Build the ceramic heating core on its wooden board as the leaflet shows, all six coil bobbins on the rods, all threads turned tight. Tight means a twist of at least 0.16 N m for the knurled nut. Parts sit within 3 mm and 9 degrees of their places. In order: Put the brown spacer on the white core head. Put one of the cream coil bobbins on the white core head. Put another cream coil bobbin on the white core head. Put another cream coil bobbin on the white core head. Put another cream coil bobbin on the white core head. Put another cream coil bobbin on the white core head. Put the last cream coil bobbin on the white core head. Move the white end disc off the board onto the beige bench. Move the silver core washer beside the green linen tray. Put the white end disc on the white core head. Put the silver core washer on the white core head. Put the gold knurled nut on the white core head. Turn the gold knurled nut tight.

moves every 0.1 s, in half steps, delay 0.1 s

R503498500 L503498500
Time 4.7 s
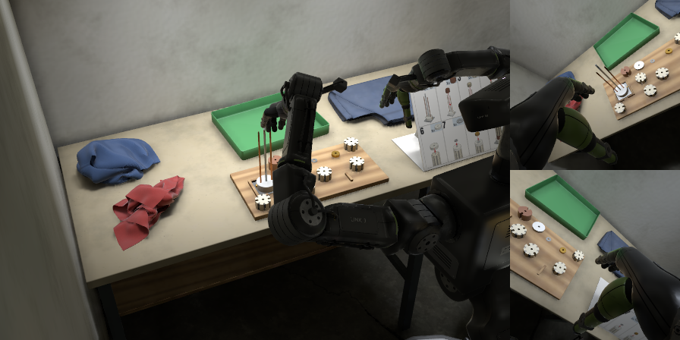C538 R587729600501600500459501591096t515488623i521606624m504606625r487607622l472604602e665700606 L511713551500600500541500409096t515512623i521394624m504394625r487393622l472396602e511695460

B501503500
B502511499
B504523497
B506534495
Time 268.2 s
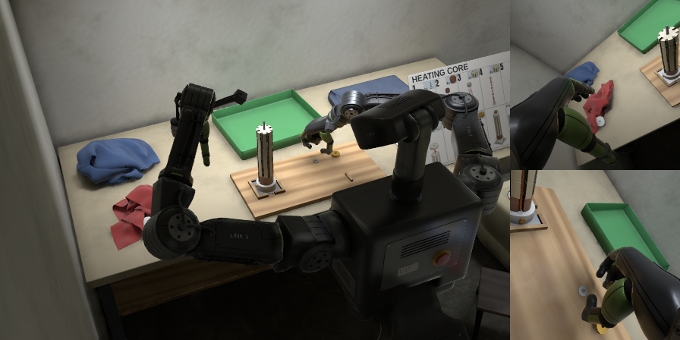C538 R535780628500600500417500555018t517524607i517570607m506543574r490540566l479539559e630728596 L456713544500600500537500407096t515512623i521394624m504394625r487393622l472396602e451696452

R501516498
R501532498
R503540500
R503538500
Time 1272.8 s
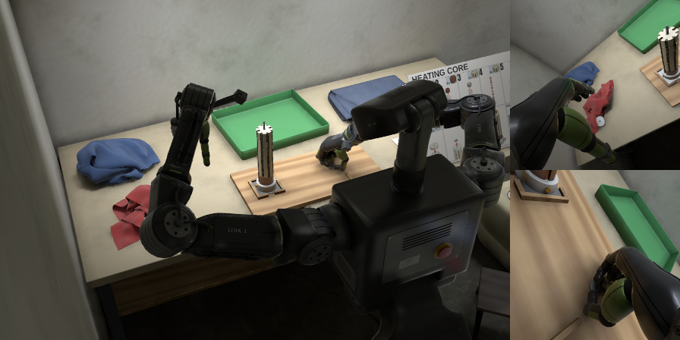C538 R547791620500600500417500555006t518531607i519559608m506543574r490540566l479539559e641728594 L456713543500600500537500407096t515512623i521394624m504394625r487393622l472396602e450693451

Rt500504500i500495500
Ri501495500
Rt500503499i501495499
Rt500503499
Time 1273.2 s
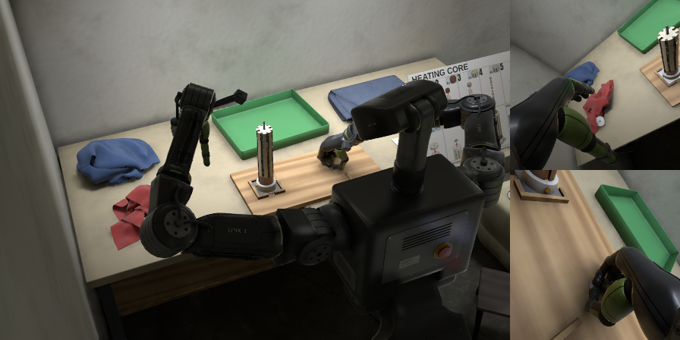C538 R547791620500600500417500555000t518536607i519553608m506543574r490540566l479539559e641728594 L456713543500600500537500407096t515512623i521394624m504394625r487393622l472396602e450693451

Rt500503500i500498500
Rt500503500
Rt500504500
Rt500505500
Rt500501499i500499499
Rt500503498i500497498m500500499r500500499l500500499
Rt501504497i501495497m500500497r500500497l501500497
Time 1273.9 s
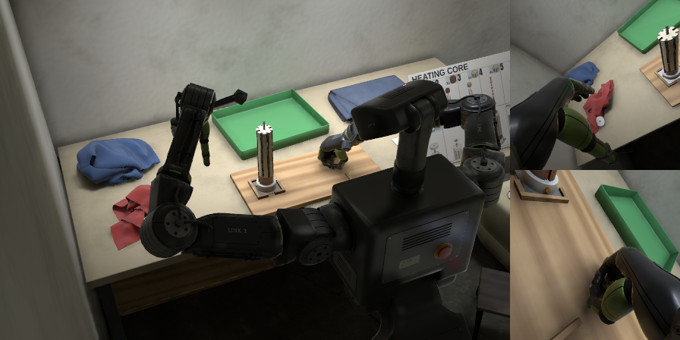C538 R547791620500600500417500555000t517539607i519551608m506543574r490540566l479539559e641728594 L456713543500600500537500407096t515512623i521394624m504394625r487393622l472396602e450693451

hold
R503496500i501496498
R503484500t500499499i500502499l500501500
R501472498t499491500i498512500m500500502r500500502l500500502
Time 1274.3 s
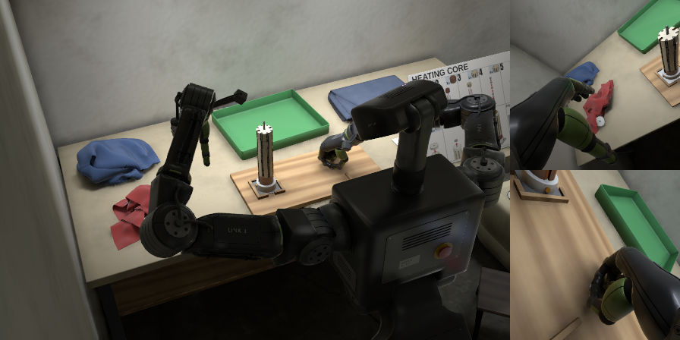C538 R547791620500600500417500555000t518540606i520550608m506543571r490540563l479539557e641728594 L456713544500600500537500407096t515512623i521394624m504394625r487393622l472396602e450693451

R501464498t499485501i498516500
R503462500t500488500i498517501m500500502l500500502
R503464500t500491501m500500502r500500502l500500502
R502468497t500496500l500500501
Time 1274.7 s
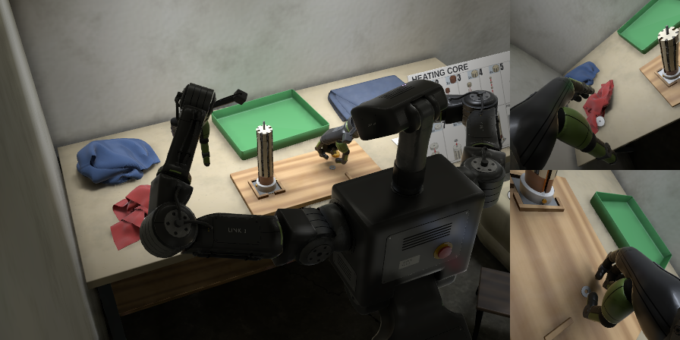C538 R547783620500600500417500555015t517526606i517569608m506543573r490540565l479539559e642724594 L456713543500600500537500407096t515512623i521394624m504394625r487393622l472396602e450693451

R501480498
hold
hold
R504514498
